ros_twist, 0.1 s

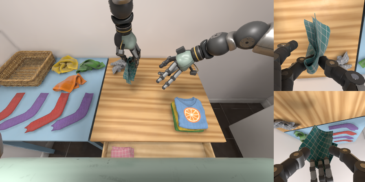R 529 -122 1064, 17 73 -67, -97 23 1, 31, tips 0 -25 145, 23 103 129, 0 24 146, -23 102 129. L 574 45 1084, 9 -2 -100, 19 98 0, 1, tips 0 7 143, 23 -46 152, 0 -12 148, -23 -45 152. Base. Head 0 54. Camera 128 -2 1445, 58 0 -82, 0 -100 0

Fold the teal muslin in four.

right_twist: {linear: {x: -0.006, y: -0.008, z: -0.004}, angular: {x: 0.19, y: -0.03, z: -0.13}}
right_gripper: {position: 0.032}
right_thumb: {thumb_x: 0.000, thumb_y: 0.000, thumb_z: 0.000}
right_index: {index_x: 0.000, index_y: 0.000, index_z: 0.000}
right_middle: {middle_x: 0.000, middle_y: 0.000, middle_z: 0.000}
right_ring: {ring_x: 0.000, ring_y: 0.000, ring_z: 0.000}
left_twist: {linear: {x: 0.011, y: -0.002, z: 0.016}, angular: {x: 0.00, y: 0.04, z: 0.58}}
left_gripper: {position: 0.000}
left_thumb: {thumb_x: 0.000, thumb_y: 0.000, thumb_z: 0.000}
left_index: {index_x: 0.000, index_y: 0.000, index_z: 0.000}
left_middle: {middle_x: 0.000, middle_y: 0.000, middle_z: 0.000}
left_ring: {ring_x: 0.000, ring_y: 0.000, ring_z: 0.000}
cmd_vel: {linear: {x: 0.000, y: 0.000}, angular: {z: 0.00}}
head: {pan: 0.00, tilt: 0.00}
